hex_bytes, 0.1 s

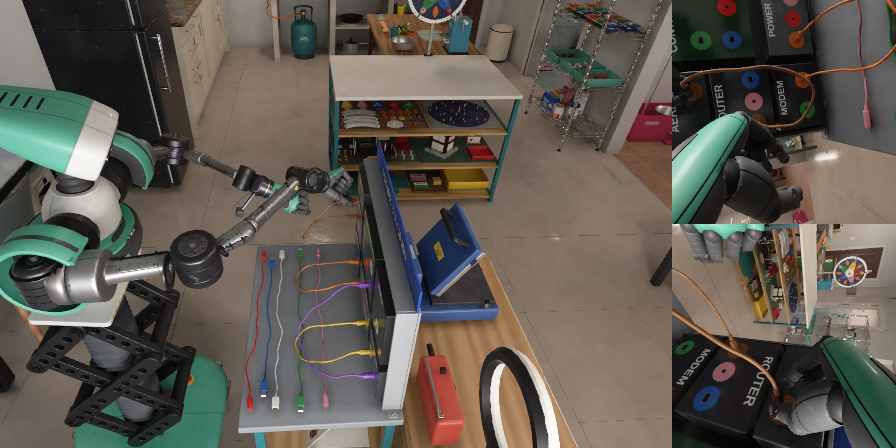R 52 760 1057, 71 70 3, -4 0 100, 1, tips 15 36 125, 16 59 126, 7 45 63, -10 43 56, -22 41 51. L -91 887 1185, 50 64 58, -75 0 66, 16, tips 15 -25 124, 15 -68 125, 6 -44 75, -10 -40 66, -21 -39 60. Base. Camera 1840, 1 62 78, 100 -2 0

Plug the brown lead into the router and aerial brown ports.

7F37FE811800800800FFF800800800800800800800800800800800800800800800800800800800800800D63800800800800800800800800800800800800800800800800800800
